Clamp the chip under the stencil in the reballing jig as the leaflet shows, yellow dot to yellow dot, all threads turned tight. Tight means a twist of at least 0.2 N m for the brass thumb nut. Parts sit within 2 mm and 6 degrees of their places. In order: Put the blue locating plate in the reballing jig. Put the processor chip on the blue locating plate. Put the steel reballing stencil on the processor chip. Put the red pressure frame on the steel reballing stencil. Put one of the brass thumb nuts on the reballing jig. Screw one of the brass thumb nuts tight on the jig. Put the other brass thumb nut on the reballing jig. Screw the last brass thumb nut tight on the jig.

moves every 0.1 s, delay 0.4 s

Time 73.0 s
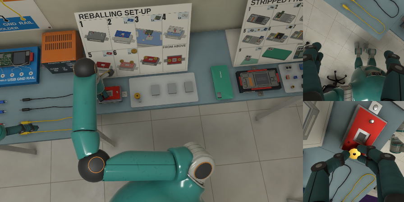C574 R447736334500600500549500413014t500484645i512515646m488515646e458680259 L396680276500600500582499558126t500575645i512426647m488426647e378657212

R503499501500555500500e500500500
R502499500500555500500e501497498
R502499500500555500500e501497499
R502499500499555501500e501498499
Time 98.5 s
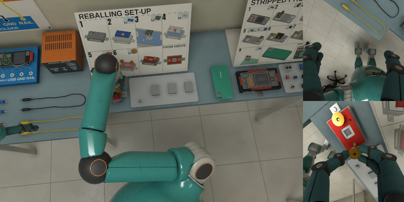C574 R465729333500600500538500593016t500484645i512518647m488516646e460675259 L396680276500600500582500558126t500575645i512426647m488426647e378657212

R498510501
R499509500
R500507500
R500505500
R500504500
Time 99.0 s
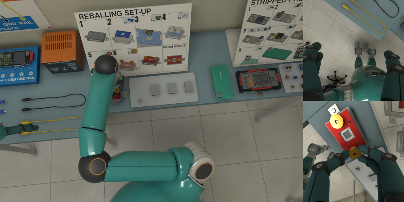C574 R464732334500600500538500592016t500484645i512518647m488516646e459676259 L396680276500600500582500558126t500575645i512426647m488426647e378657212

R500503500
R500501500
hold
hold
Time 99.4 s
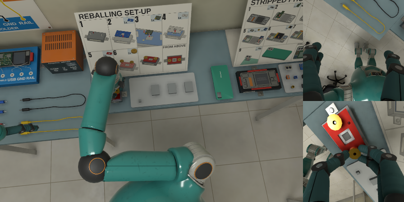C574 R464735334500600500538500592016t500484645i512518647m488516646e459678259 L396680276500600500582500558126t500575645i512426647m488426647e378657212

R499500500500522500500t500519492i500483494m500487495e500500500
R499500500499545500500t500523489i500480492m500484493e500500501
R499500501499554500500m500483493e500500502
R499500501500556500500i500479492
R499500501500556500500e499503501
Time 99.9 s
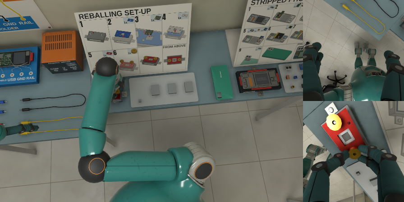C574 R464736334500600500538500592016t500484645i512518647m488516646e458678259 L396680276500600500582500558126t500575645i512426647m488426647e378657212

R499500502499555501500e500499502
R499500502499555501500e500499502
R500500502500556500500e500500501
R500500502500556500500
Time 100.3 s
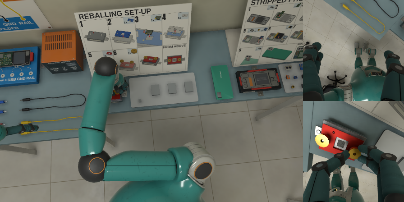C574 R463736334500600500590500543015t500484645i512517646m488515645e458679259 L396680276500600500582500558126t500575645i512426647m488426647e378657212

R500500502499556500500e499503503
R501500502499556501500e500500502
R501500501500555501500e500500501
R501500501500555500500e500500501
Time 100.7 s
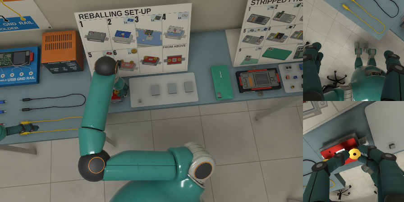C574 R463736335500600500593500463015t500484645i512517646m488515645e458679260 L396680276500600500582500558126t500575645i512426647m488426647e378657212

R502500501499556500500
R502500501499556500500e500500502
R502500500500556500500e501497500
R502500500500556500500e501497499
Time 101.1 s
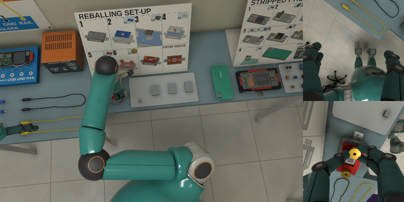C574 R463736335499600500537500407015t500484645i512517647m488515645e458680261 L396680276500600500582499558126t500575645i512426647m488426647e378657212

R502500500500555500500e500500500
R502500500499555501500e500500500
R501500499499556501500e500500499
R501500499500556500500e501498500
